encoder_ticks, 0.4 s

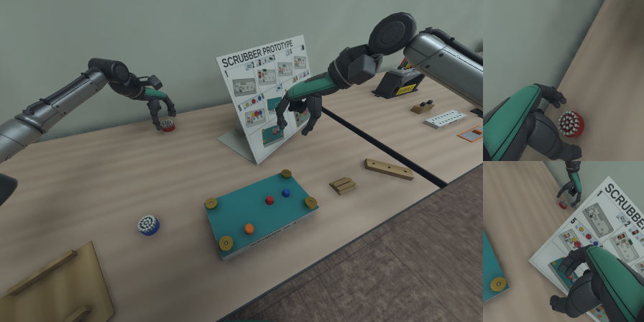R joints 101 51 -64 98 93 -73 -11, 598 -137 130, 0 0 -100, 55 83 0, 42, tips 15 18 125, 24 75 126, 6 75 125, -10 40 66, -22 39 59. L joints 97 38 -64 57 69 -62 4, 772 284 44, 0 0 -100, -98 21 0, 77, tips 15 -1 125, 24 -92 125, 7 -92 126, -10 -40 66, -21 -39 59. Torso joints 90. Base. Head 0 26. Camera 244 0 370, 69 0 -72, 0 -100 0
3195,2628,1317,3165,3110,1221,1922,42,15,18,125,24,75,126,6,75,125,-10,40,66,-22,39,59,3151,2480,1325,2700,2832,1341,2091,77,15,-1,125,24,-92,125,7,-92,126,-10,-40,66,-21,-39,59,90,0,0,2048,2048,2340

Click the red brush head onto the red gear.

3195,2628,1317,3165,3110,1221,1922,42,14,18,125,24,75,126,6,76,125,-10,40,66,-21,39,59,3155,2464,1328,2665,2836,1346,2068,77,15,-1,125,24,-92,125,7,-92,126,-10,-40,66,-21,-39,59,90,0,0,2048,2048,2340
